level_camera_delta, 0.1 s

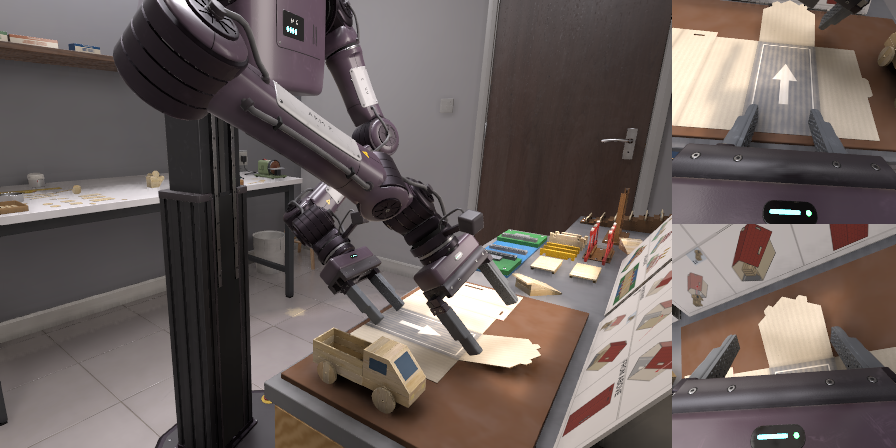R 234 274 547, 61 76 -23, -66 33 -68, 110. L 96 313 658, 65 57 -51, -62 0 -79, 60. Base. Camera 338, 1 24 97, 100 -3 0

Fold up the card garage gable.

R502495497516505497497 L500504502501500501500
